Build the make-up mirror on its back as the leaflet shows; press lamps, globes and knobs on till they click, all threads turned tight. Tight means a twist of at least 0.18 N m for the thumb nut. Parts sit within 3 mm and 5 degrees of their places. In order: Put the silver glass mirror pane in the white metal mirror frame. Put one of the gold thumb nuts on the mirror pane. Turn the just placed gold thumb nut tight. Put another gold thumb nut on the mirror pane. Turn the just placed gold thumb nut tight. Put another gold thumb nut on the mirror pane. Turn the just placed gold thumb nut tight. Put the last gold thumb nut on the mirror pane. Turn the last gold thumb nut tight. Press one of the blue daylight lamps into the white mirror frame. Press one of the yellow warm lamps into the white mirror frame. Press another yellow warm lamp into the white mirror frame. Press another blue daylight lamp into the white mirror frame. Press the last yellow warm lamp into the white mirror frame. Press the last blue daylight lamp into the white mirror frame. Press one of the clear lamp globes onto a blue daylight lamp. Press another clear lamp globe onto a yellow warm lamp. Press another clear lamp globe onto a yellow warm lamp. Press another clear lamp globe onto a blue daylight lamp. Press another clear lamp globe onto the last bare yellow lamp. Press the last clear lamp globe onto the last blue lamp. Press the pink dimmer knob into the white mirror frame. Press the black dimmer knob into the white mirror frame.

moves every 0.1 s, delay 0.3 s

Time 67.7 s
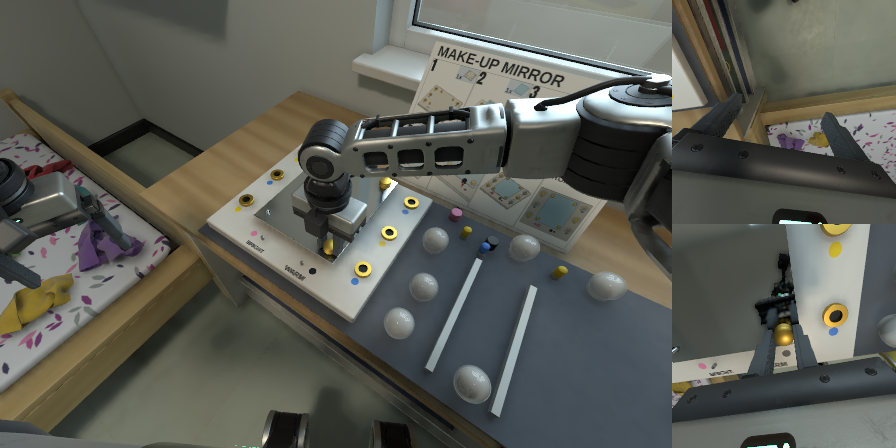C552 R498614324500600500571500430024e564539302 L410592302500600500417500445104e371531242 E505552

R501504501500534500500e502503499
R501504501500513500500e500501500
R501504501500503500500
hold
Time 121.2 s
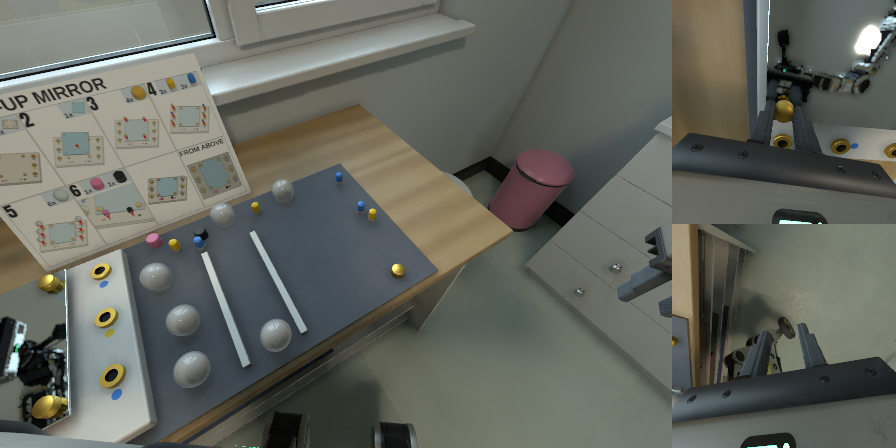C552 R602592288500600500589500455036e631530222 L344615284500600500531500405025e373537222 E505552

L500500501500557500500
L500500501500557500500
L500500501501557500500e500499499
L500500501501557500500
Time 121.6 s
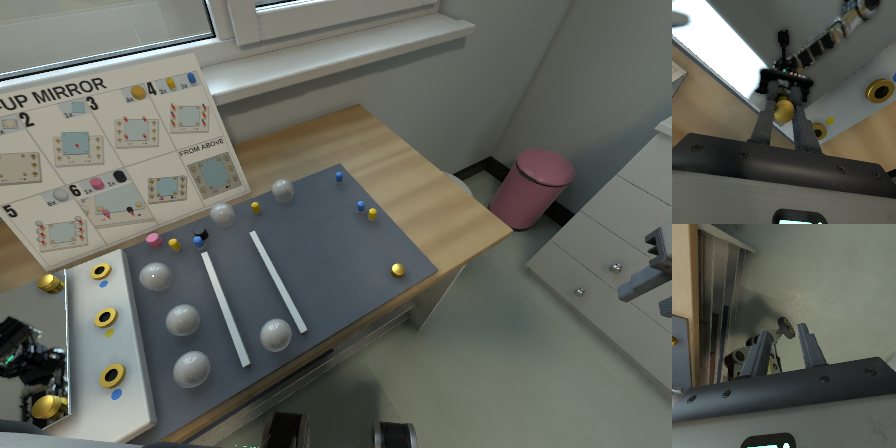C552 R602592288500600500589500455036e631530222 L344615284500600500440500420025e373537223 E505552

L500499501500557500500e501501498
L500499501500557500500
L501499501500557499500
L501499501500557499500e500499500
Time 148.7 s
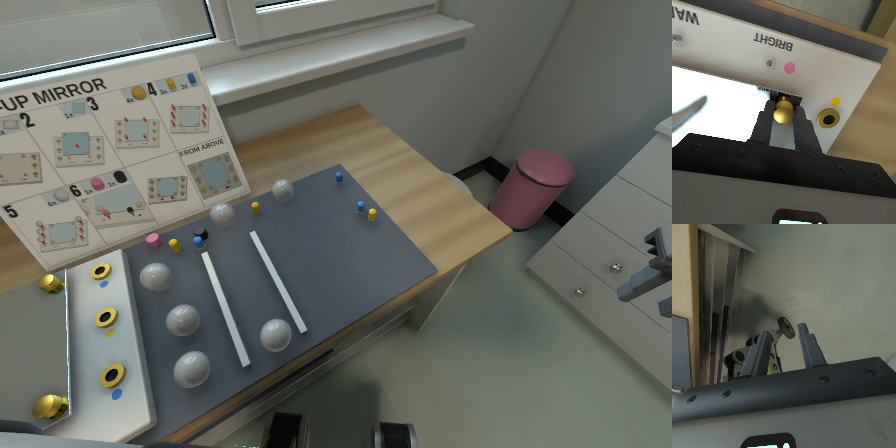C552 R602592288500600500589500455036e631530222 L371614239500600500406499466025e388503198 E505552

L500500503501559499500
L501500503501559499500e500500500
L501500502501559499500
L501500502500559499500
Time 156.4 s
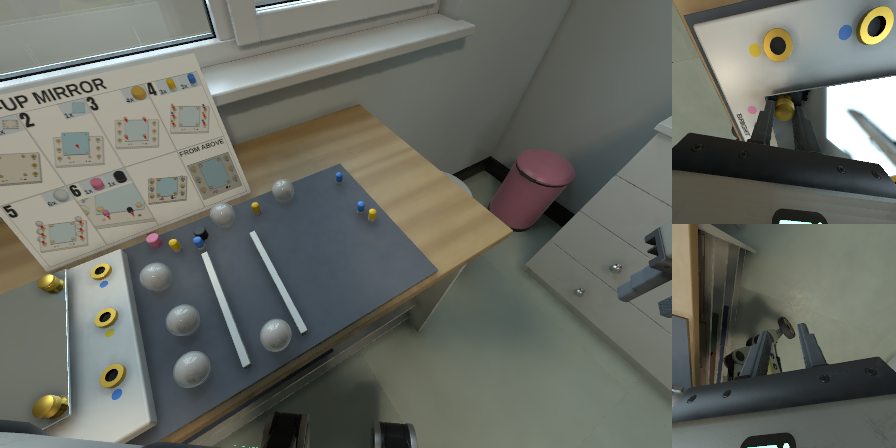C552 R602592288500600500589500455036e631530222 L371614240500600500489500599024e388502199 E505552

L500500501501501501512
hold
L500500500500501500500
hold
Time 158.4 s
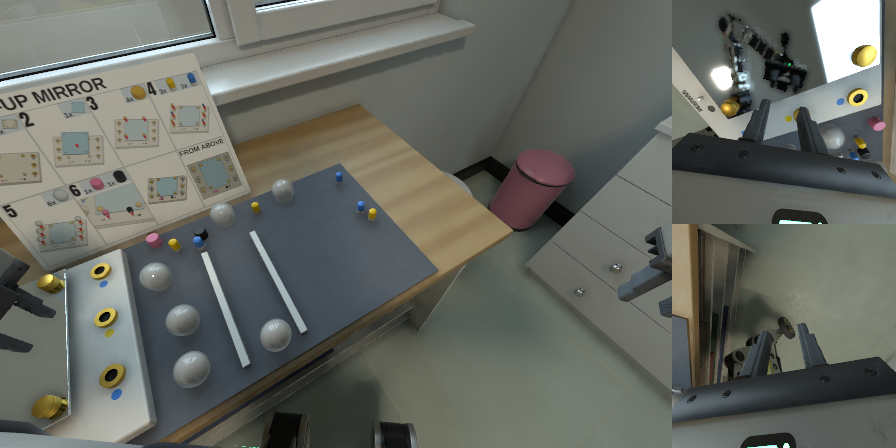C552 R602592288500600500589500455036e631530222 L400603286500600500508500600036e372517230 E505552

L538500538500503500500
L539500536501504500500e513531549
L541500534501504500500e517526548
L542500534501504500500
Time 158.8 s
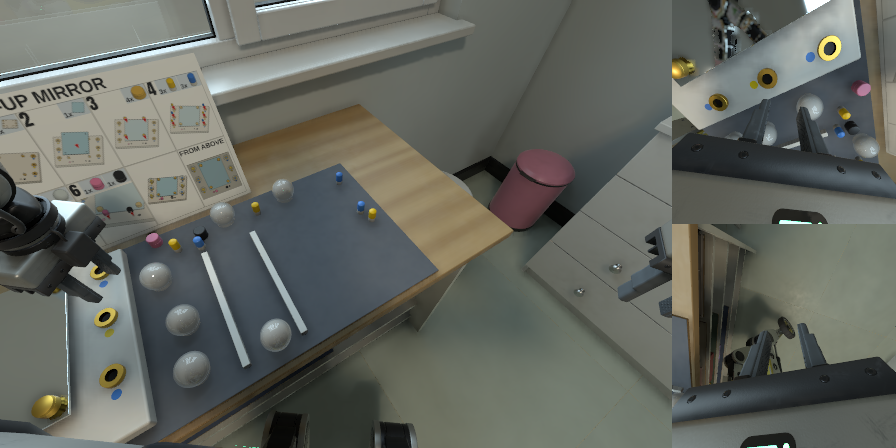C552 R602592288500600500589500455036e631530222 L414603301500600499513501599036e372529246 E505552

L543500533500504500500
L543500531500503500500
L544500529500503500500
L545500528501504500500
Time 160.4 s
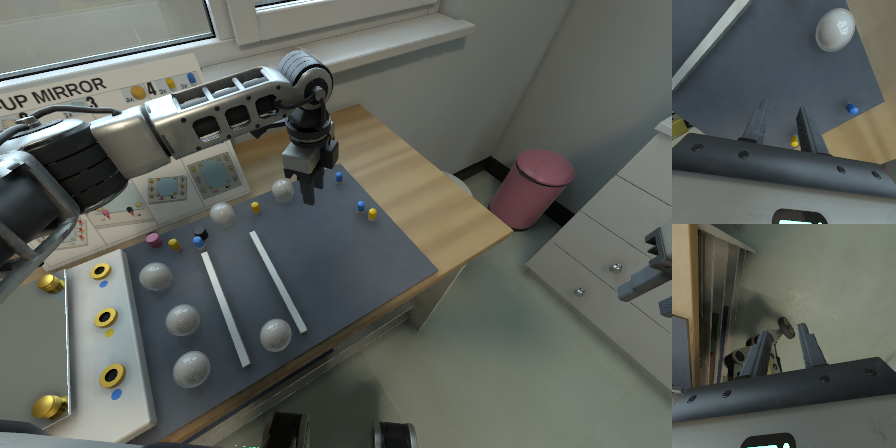C552 R602592288500600500589500455036e631530222 L495603350500600499535501594036e440550308 E505552

L524509506501502499500
L510505503
hold
hold
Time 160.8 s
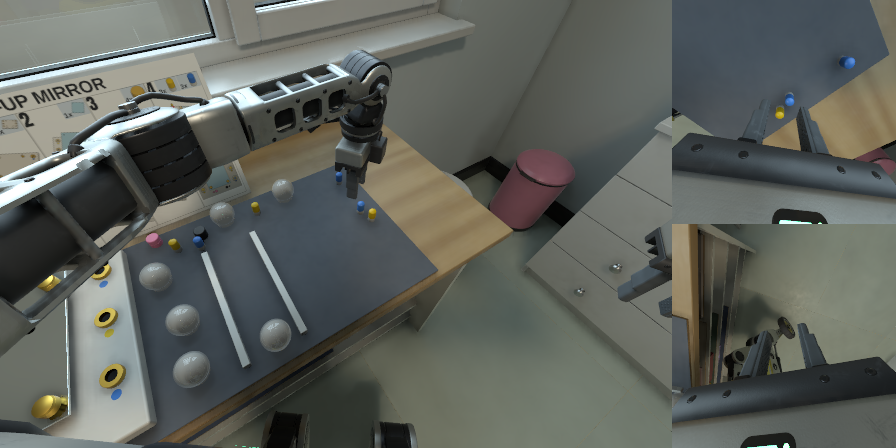C552 R602592288500600500589500455036e631530222 L512606354500600500538500592036e457548308 E505552

hold
hold
hold
L500501501
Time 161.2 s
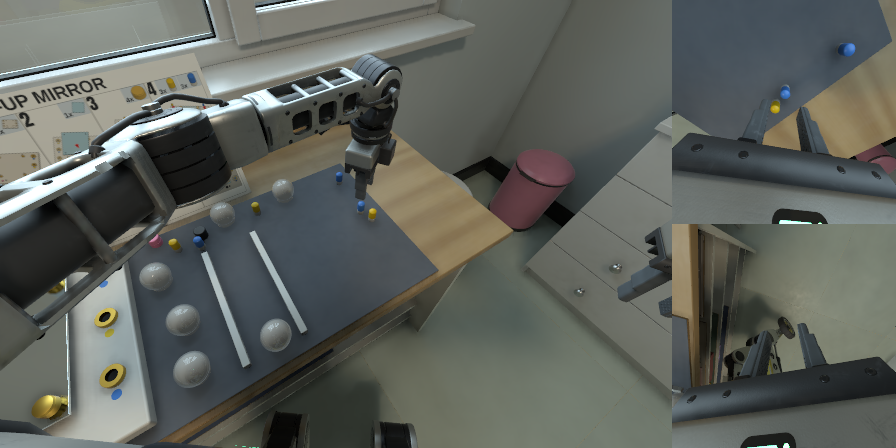C552 R602592288500600500589500455036e631530222 L515607355500600500539500592036e461548307 E505552

hold
L500501500
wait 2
L498515501
L497529502
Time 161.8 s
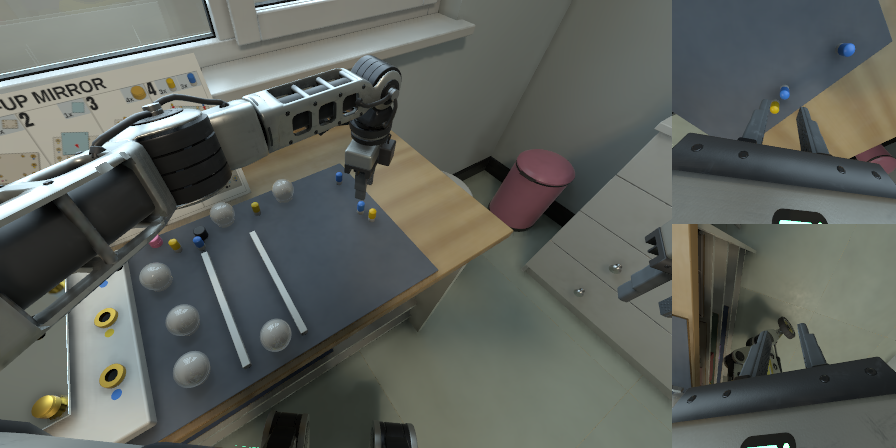C552 R602592288500600500589500455036e631530222 L515607355500600500539500592036e461548307 E505552

L498530501
L500521501
L500514500
L500511500
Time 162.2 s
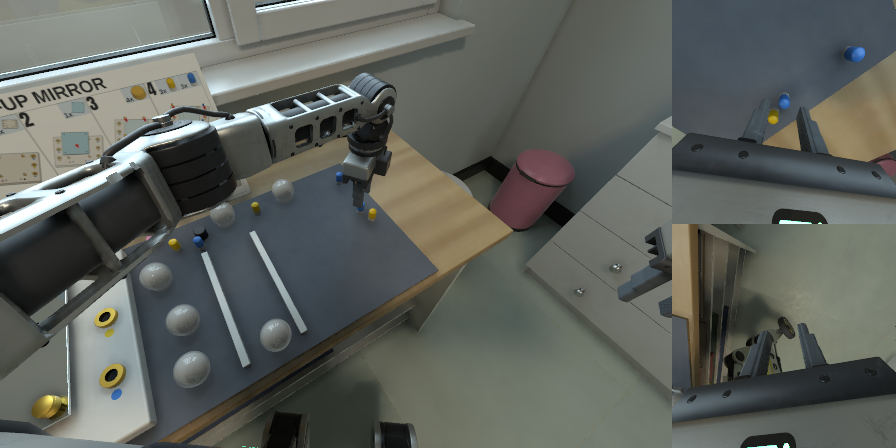C552 R602592288500600500589500455036e631530222 L514617356500600500539500592036e463552306 E505552

L500506500
L500502500
hold
hold
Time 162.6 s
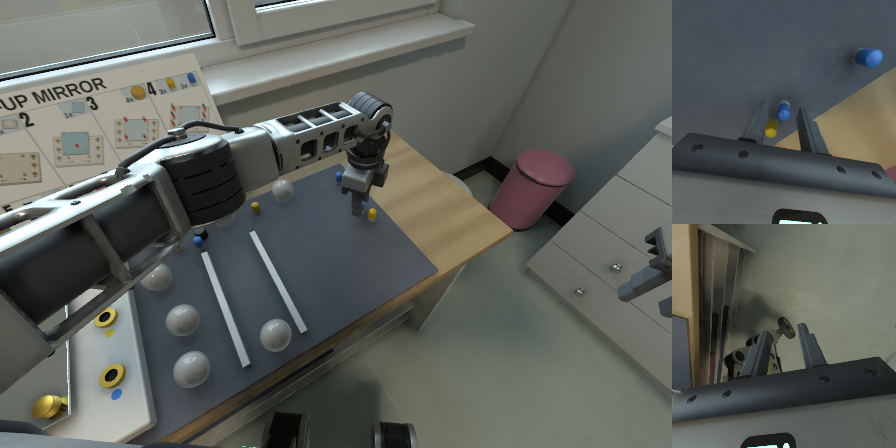C552 R602592288500600500589500455036e631530222 L514621356500600500539500592036e464553305 E505552

L500500500500500500464
hold
hold
hold
hold
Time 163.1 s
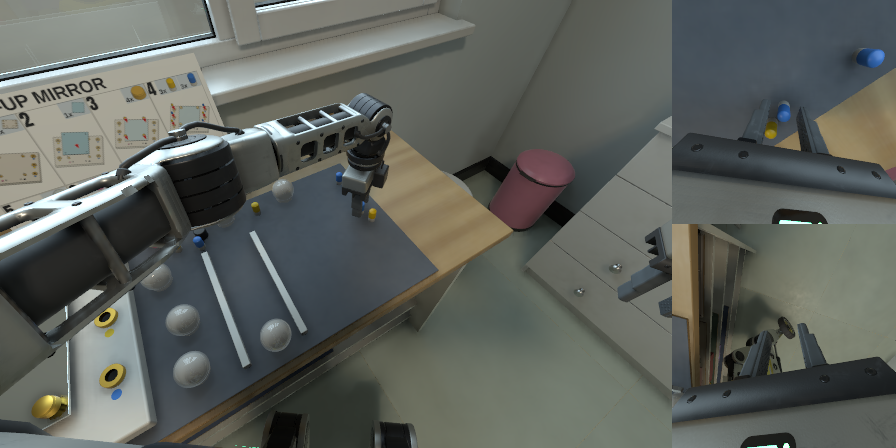C552 R602592288500600500589500455036e631530222 L514621356500600500539500592027e464554305 E505552

hold
L500485500
L499472500
L492468496
L482473489499499500500
L469479482
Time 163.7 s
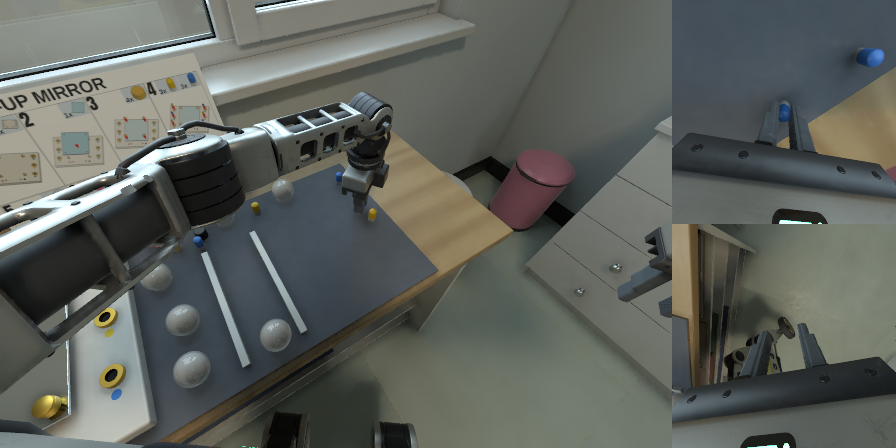C552 R602592288500600500589500455036e631530222 L514619355500600500539500592014e463553305 E505552

L459486476499498500500
L453493472499498500500
L452497472499498501500
L453499472499498501500e447507484
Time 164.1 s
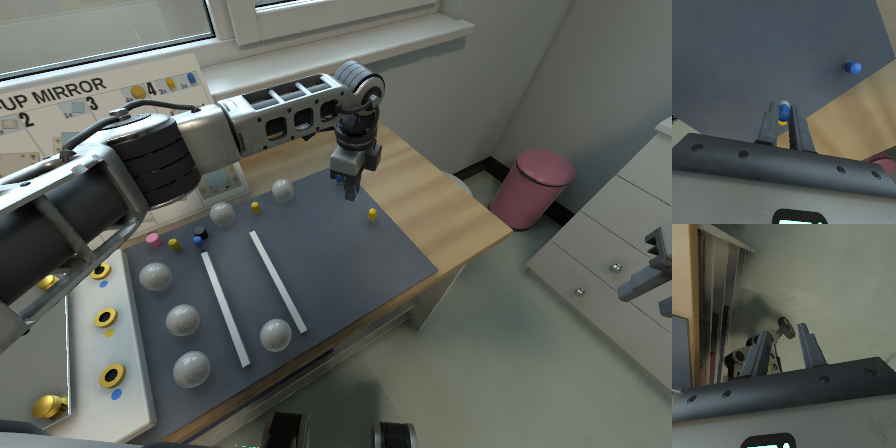C552 R602592288500600500589500455036e631530222 L504607350500600501538499593014e442551308 E505552

L453500471499498500500
L452501472499498500500
L452501472499498500500
L452501472499498501500
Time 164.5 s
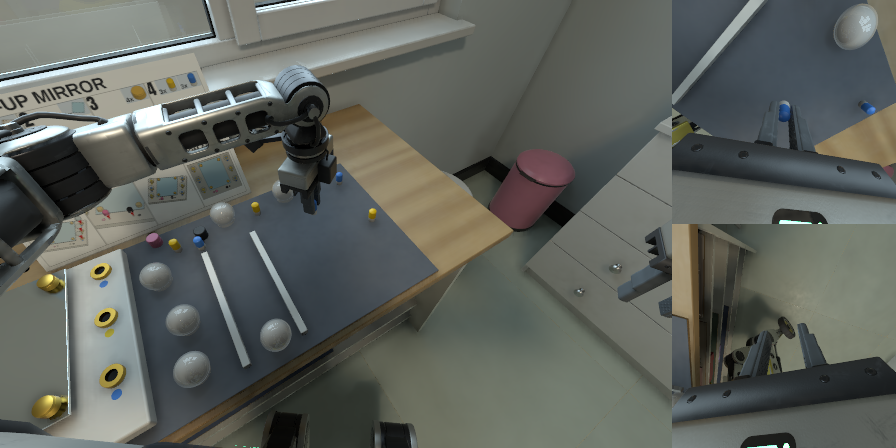C552 R602592288500600500589500455036e631530222 L487605340500600501535499594014e424552304 E505552

L453501472500497501500
L453501471
L453501472499498500500
L453500472499498500500
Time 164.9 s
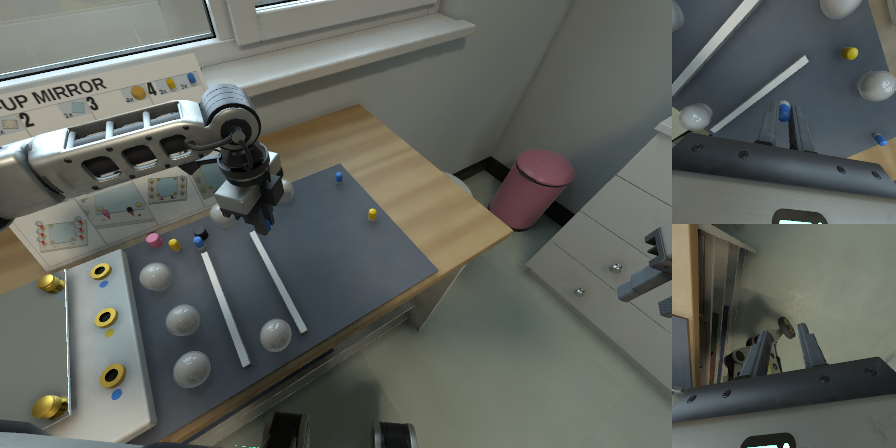C552 R602592288500600500589500455036e631530222 L464605326500600500532500595014e398551289 E505552

L453500472499498500500
L453500472500498500500
L453500472500498500500
L453500472499498500500
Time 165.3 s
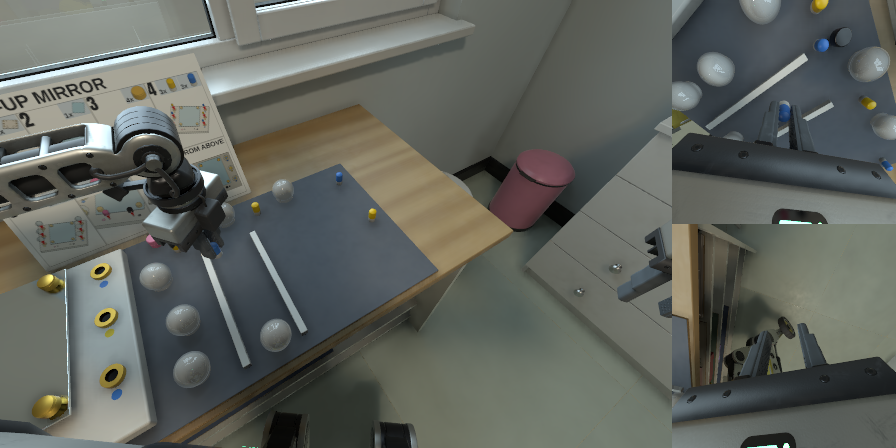C552 R602592288500600500589500455036e631530222 L446605315500600500529500596014e385547276 E505552

L453500473499498500500
L454501473500498500500
L453500472500498500500
L453500472499498500500
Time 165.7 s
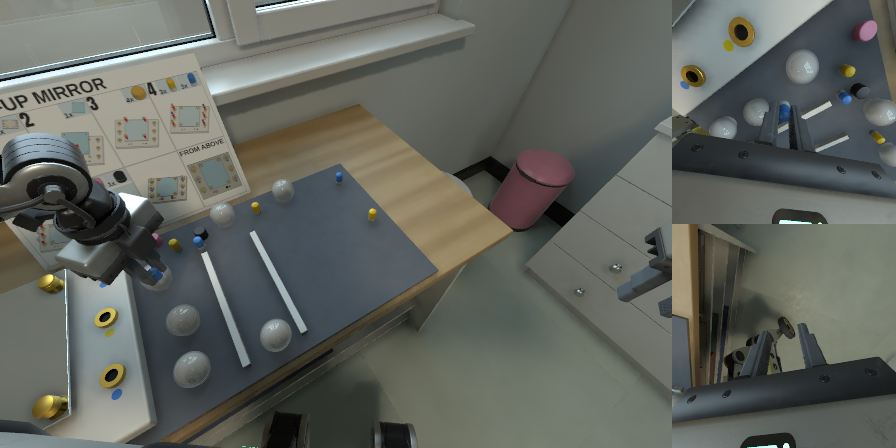C552 R602592288500600500589500455036e631530222 L426605303500600500526500596014e374536255 E505552

L453500473499498501500e504471460
L453500473500498501500e507474461
L453500472500497500500
L453500472
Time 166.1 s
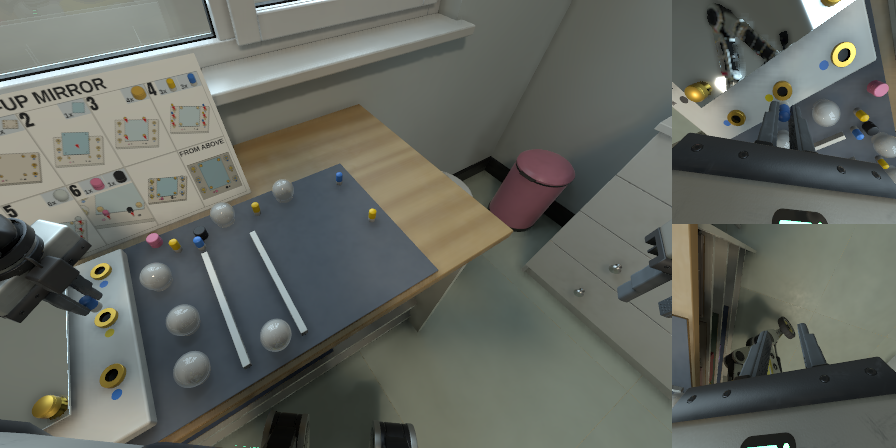C552 R602592288500600500589500455036e631530222 L406605291500600500523500597014e372520235 E505552

L453500473500498500500
L453500473500498500500
L453500472500498501500e508493481
L453500473500498501500
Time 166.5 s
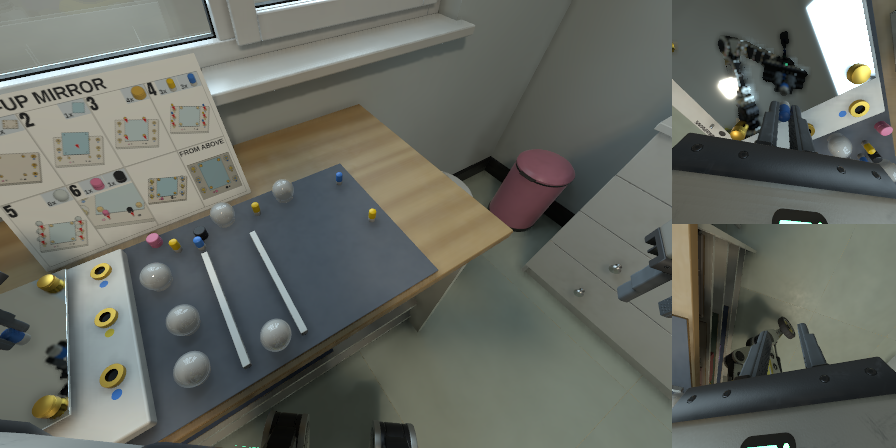C552 R602592288500600500589500455036e631530222 L383605277500600500520500598014e377508218 E505552

L454501473500498500500
L454503472500498500500
L455505473
L461508477500499501500
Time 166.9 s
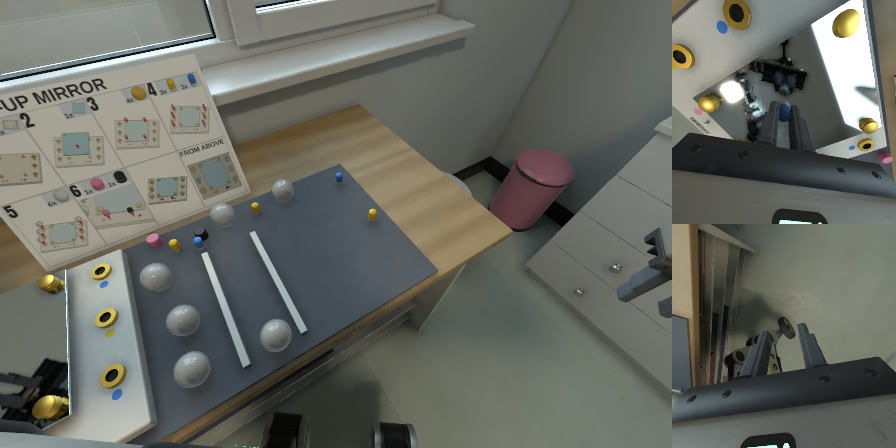C552 R602592288500600500589500455036e631530222 L362606265500600500517500599014e380506211 E505552

L471510484
L484507491499499500500
hold
hold
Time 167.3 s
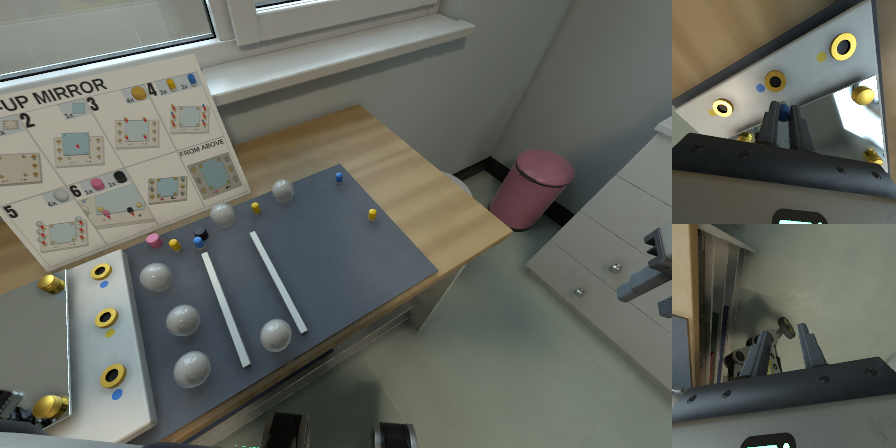C552 R602592288500600500589500455036e631530222 L346608255500600500515500599014e380508209 E505552

hold
hold
hold
L499508500e499506500
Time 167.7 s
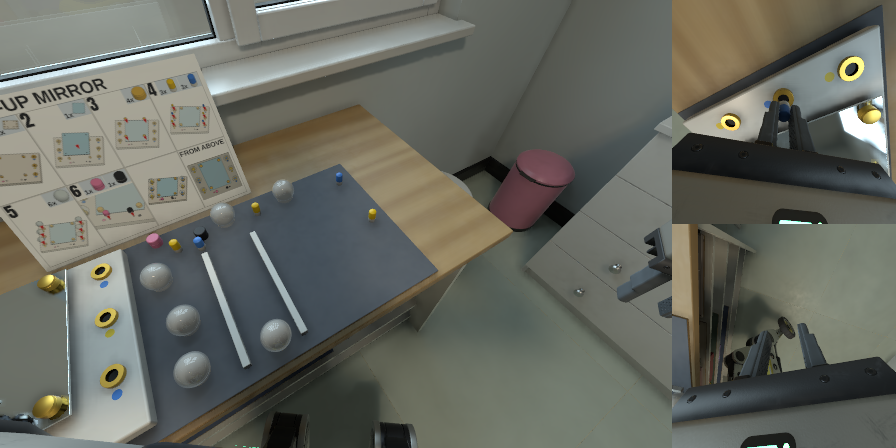C552 R602592288500600500589500455036e631530222 L342610253500600500514500599014e379510210 E505552

L499515500
L499515500
L500512500
L500511500
L500510500
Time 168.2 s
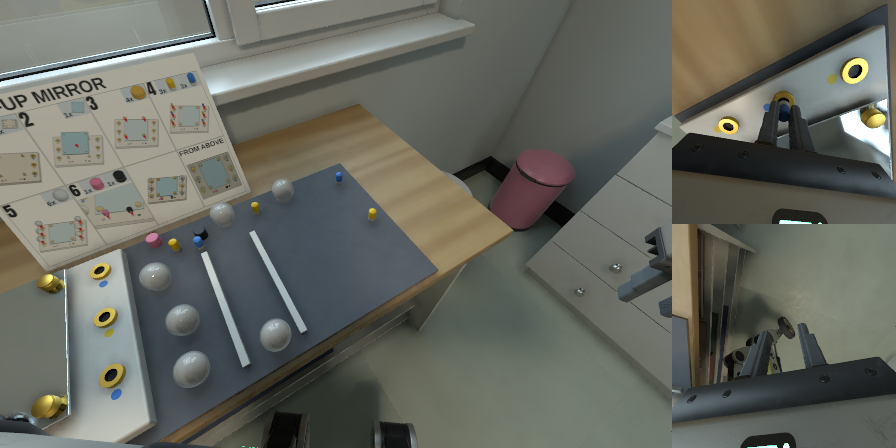C552 R602592288500600500589500455036e631530222 L342612253500600500514500599014e378512211 E505552

L500510500
hold
hold
L500505501
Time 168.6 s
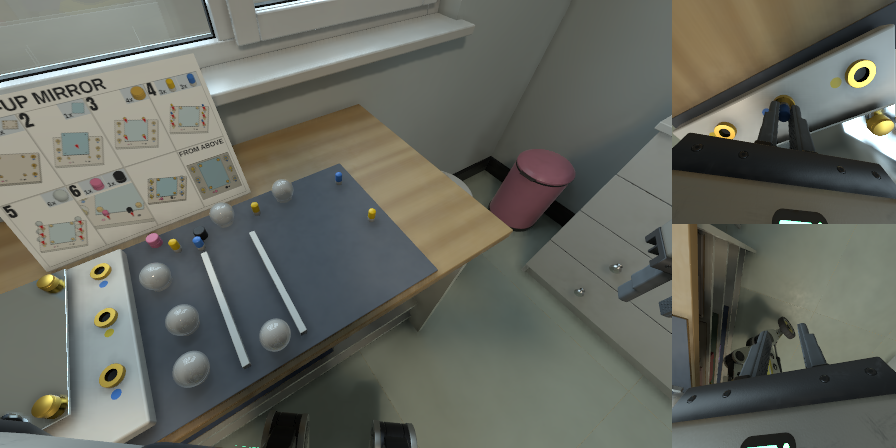C552 R602592288500600500589500455036e630530222 L341615253500600500513500599014e377513212 E505552

L500501501
L500498501
L500497501
L500496501
hold
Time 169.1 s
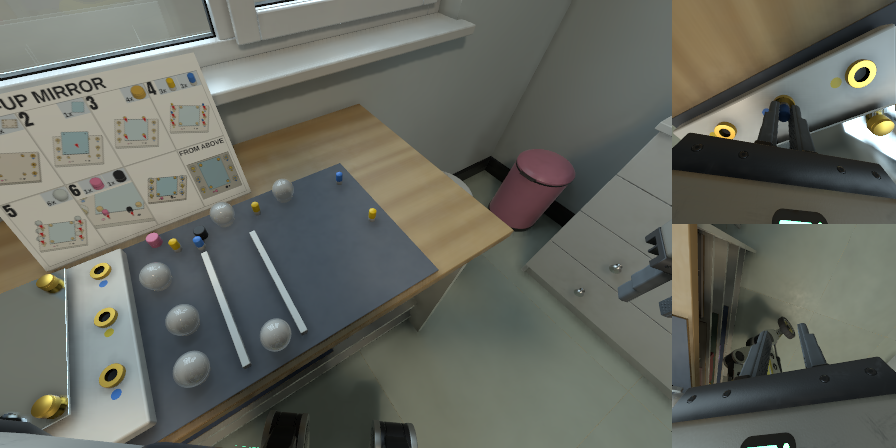C552 R602591288500600500589500455036e631530222 L342615253500600500514500599014e377513212 E505552

hold
L500496501501500500516
hold
hold
L500501499499500500500
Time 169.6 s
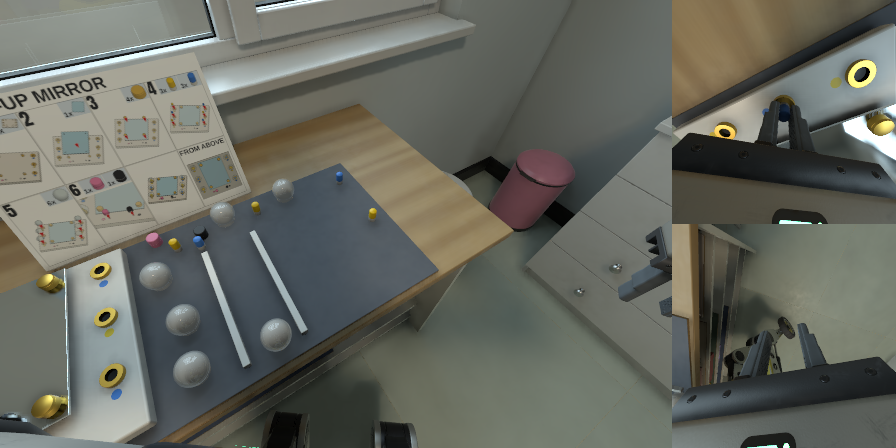C552 R602591288500600500589500455036e631530222 L342615253500600500514500599017e378513212 E505552

L501495499
L502483500
L511477506
L526480515500501500500
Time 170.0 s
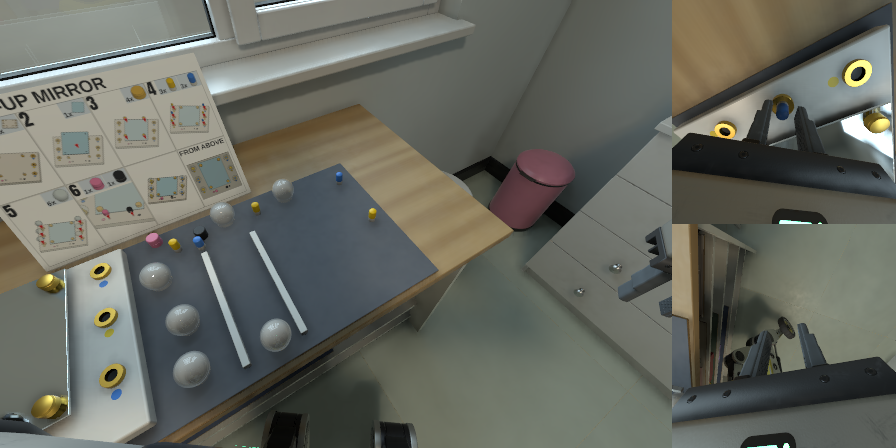C552 R602591288500600500589500455036e631530222 L342614253500600500514500599030e378512211 E505552

L537486522e504489498
L543491526500501500500e501493503
L545495527500501500506e499495507
L546498527
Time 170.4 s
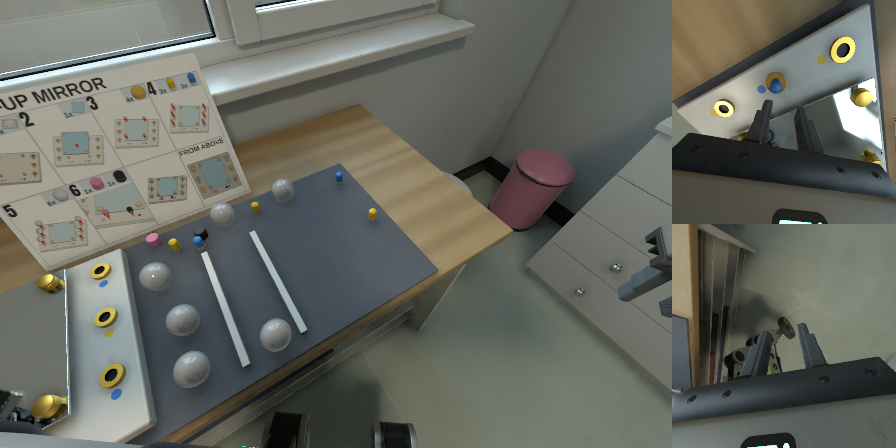C552 R602592288500600500589500455036e631530222 L352605259500600500514500599030e380506209 E505552

L547499527500501499500
L547500527
L546501527500501500500
L546501527500501500500
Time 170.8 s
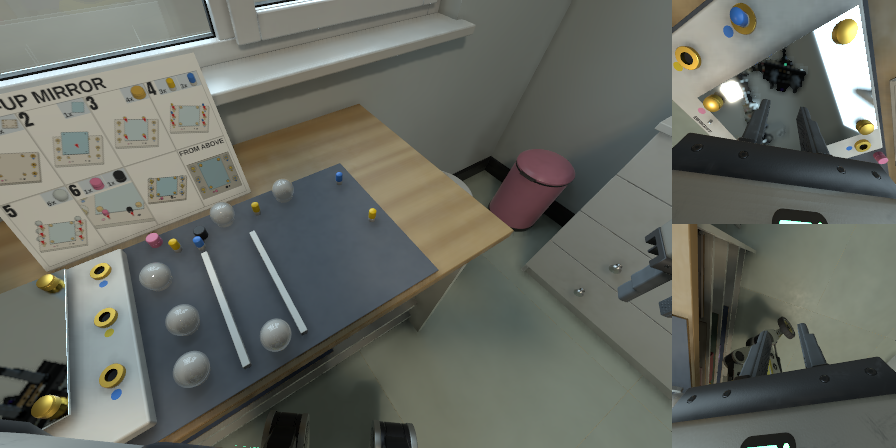C552 R602592288500600500589500455036e631530222 L369603269499600500516500599036e380505212 E505552

L547500527e489520525
L547500526500501499500e489525527
L547500527
L547500526500501500500
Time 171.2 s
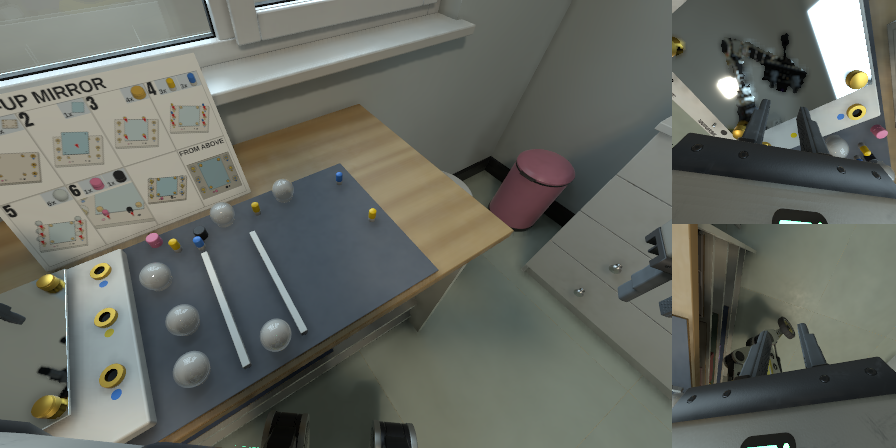C552 R602592288500600500589500455036e631530222 L389603281500600500517500599036e376508221 E505552

L547500526
L547500526501501500500
L547500526
L547500526500501500500
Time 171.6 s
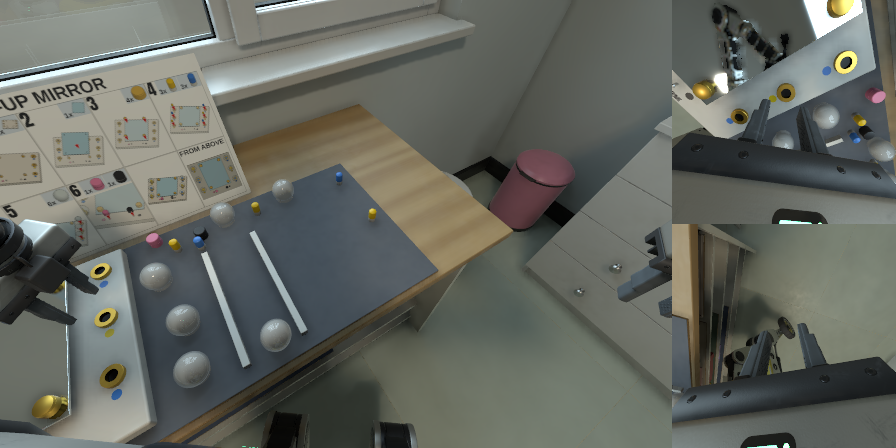C552 R602592288500600500589500455036e631530222 L409603292500600499519501598036e372520235 E505552

L547501526
L547501526500501500500
L547500525500502499500e528525548
L547500525
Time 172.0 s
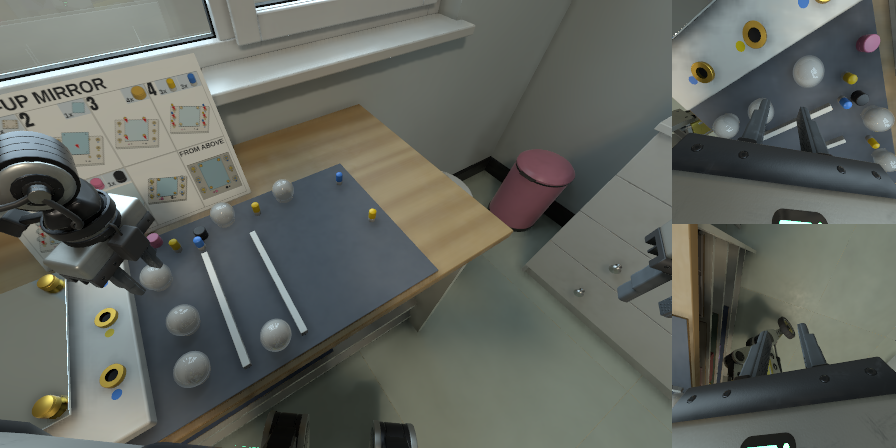C552 R602592288500600500589500455036e631530222 L432603305500600500520500598036e376540261 E505552

L547500525501501500500
L548500524501501500500
L548500524
L548500525500501500500
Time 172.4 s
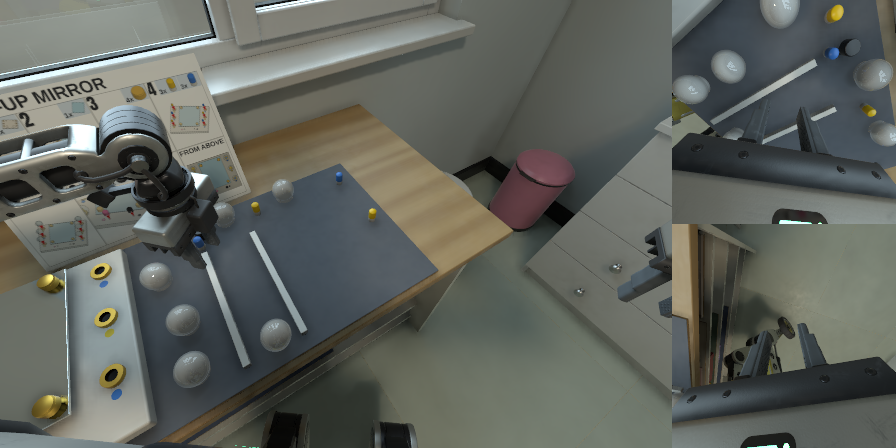C552 R602592288500600500589500455036e631530222 L450603315500600500522500598036e386548276 E505552

L548500525500501500500
L548500524
L548500524501501500500
L548500524501502500500
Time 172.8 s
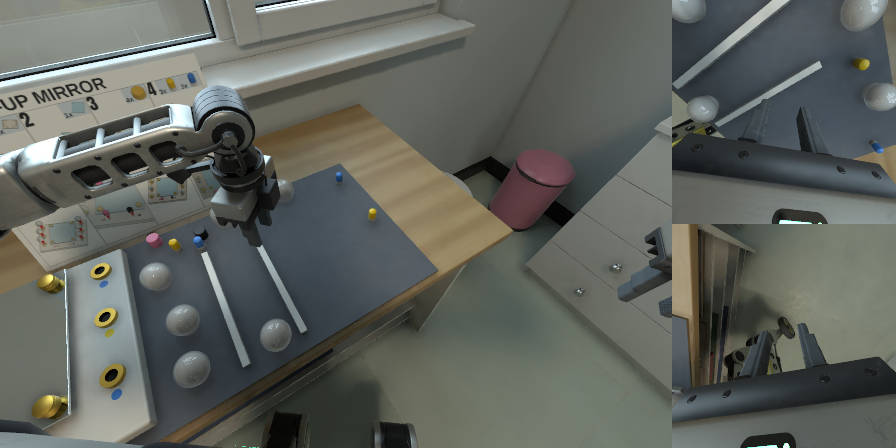C552 R602592288500600500589500455036e631530222 L471604326500600500523501597036e404555293 E505552

L548500524
L547500524500501499500
L547502524
L548504524501501499500
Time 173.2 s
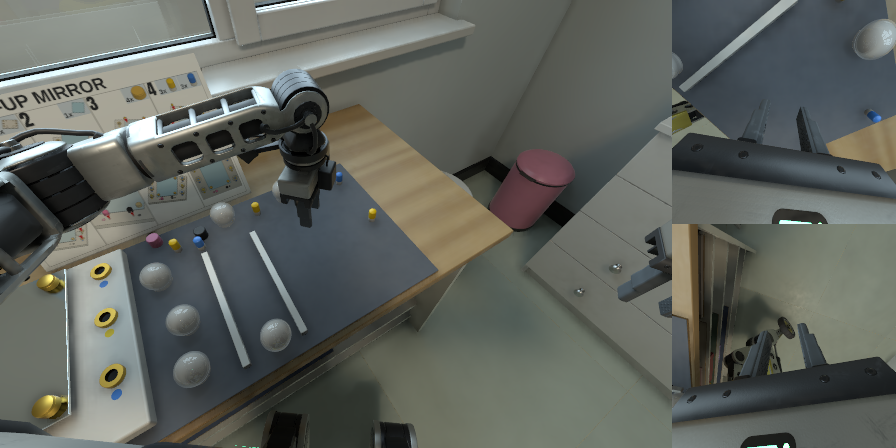C552 R602592288500600500589500455036e631530222 L494603337499600500525500597036e430555305 E505552

L544507521
L535510517501501499500
L522509512
L509505506
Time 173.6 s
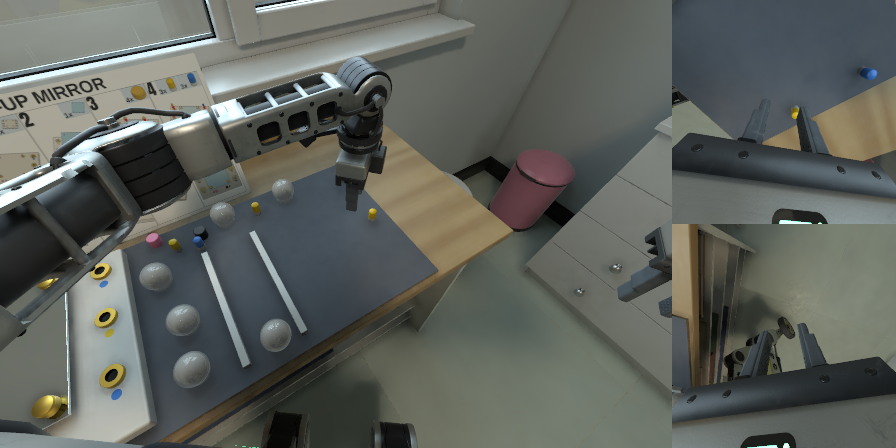C552 R602592288500600500589500455036e631530222 L512605346500600499526501597036e448552308 E505552

hold
hold
hold
L501516501
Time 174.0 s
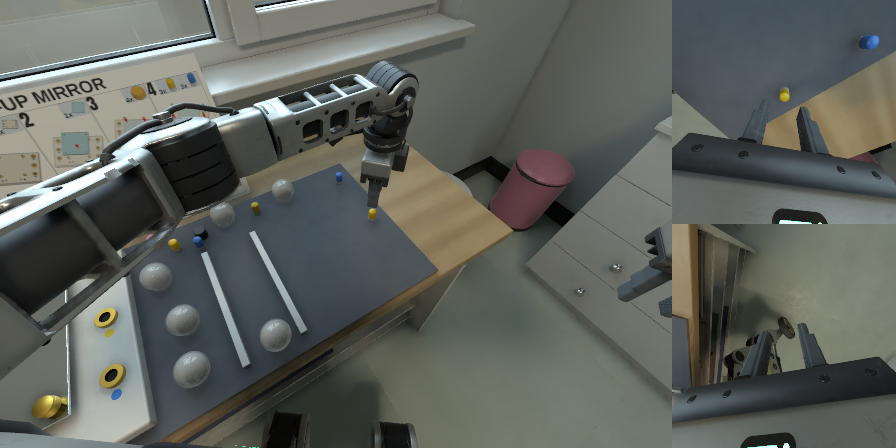C552 R602592288500600500589500455036e631530222 L520607350500600500526500596036e463550306 E505552

L501530501
L500530500
L499521500
L500514500
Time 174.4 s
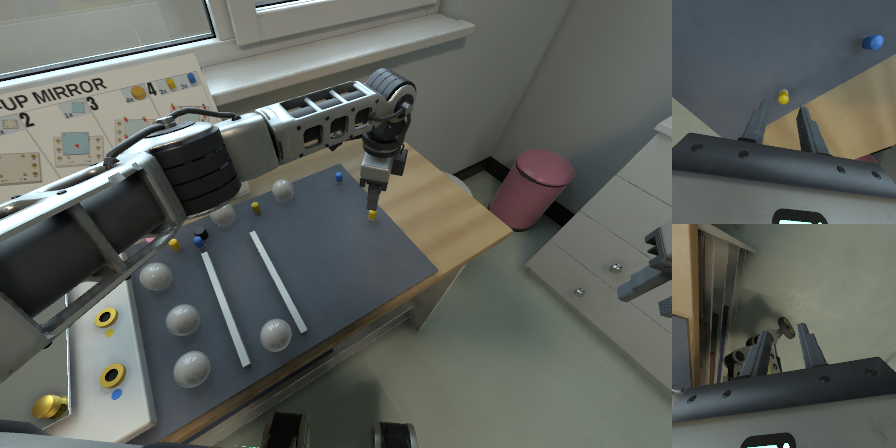C552 R602592288500600500589500455036e631530222 L520614350500600500526500596036e464552305 E505552

L500511500
L500506500
L500502500
hold
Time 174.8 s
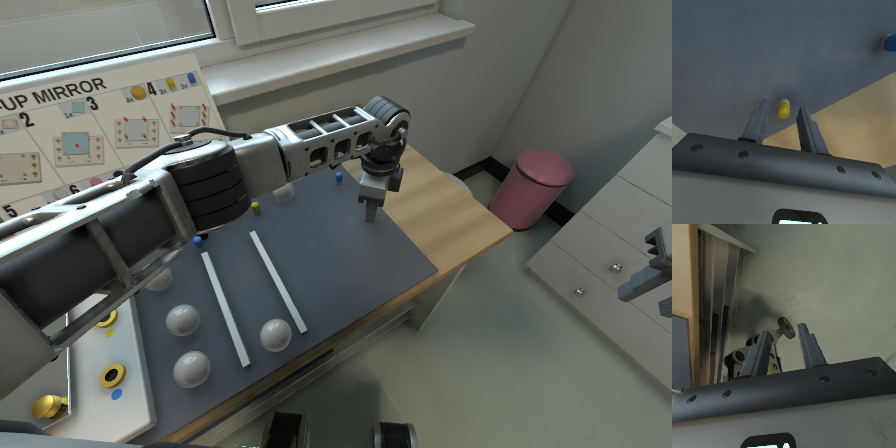C552 R602592288500600500589500455036e631530222 L520621350500600500526500596036e466555304 E505552

hold
L500500500500500500464
hold
hold
hold
